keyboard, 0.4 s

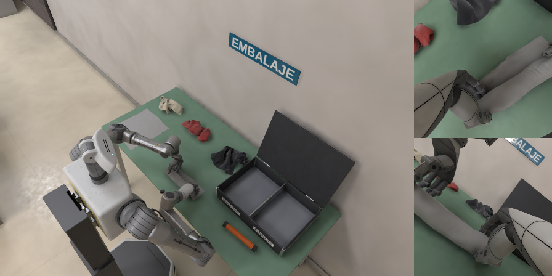R -55 1574 973, 30 91 30, 65 -42 64, 33, tips 14 24 134, 25 72 136, 7 74 136, -12 64 132. L -183 1567 1116, -42 80 -43, -56 -61 -57, 33, tips 14 -25 134, 25 -74 136, 7 -75 136, -11 -70 132. Base. Camera 1603, 2 75 67, 100 -2 0

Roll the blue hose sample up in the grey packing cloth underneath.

R> d1 w2 k3 j3 x15 L> a1 r2 s2 i1 e1 l1 z9 thumb 0 7 1 index -1 -5 1 middle 0 -3 1 ring 0 -3 0
